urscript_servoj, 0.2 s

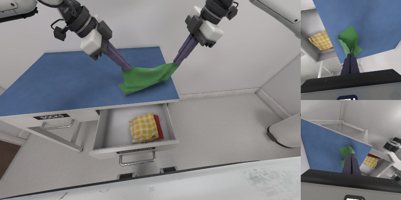R joints 98 46 -76 91 101 -88 -53, 531 -173 904, 18 33 -93, -96 -15 -24, 2. L joints 110 36 -96 93 -67 65 145, 520 42 903, 17 -47 -86, 98 3 18, 2. Torso joints 183. Base. Head -7 52. Camera 145 -9 1146, 62 -7 -78, -12 -99 0
servoj([1.7045, 0.8008, -1.3269, 1.5899, 1.7698, -1.5354, -0.9269]) # right
rq_move(250) # right
servoj([1.9167, 0.6232, -1.6730, 1.6291, -1.1657, 1.1402, 2.5378]) # left
rq_move(251) # left
set_torso([0.183])
set_base([0.000, 0.000, 0.0000])
set_head([-0.1207, 0.9016])

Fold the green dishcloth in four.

servoj([1.7324, 0.8531, -1.3044, 1.6808, 1.7569, -1.5333, -0.8466]) # right
rq_move(248) # right
servoj([1.9540, 0.6314, -1.6577, 1.6681, -1.1717, 1.1407, 2.5663]) # left
rq_move(248) # left
set_torso([0.185])
set_base([0.000, 0.000, -0.0003])
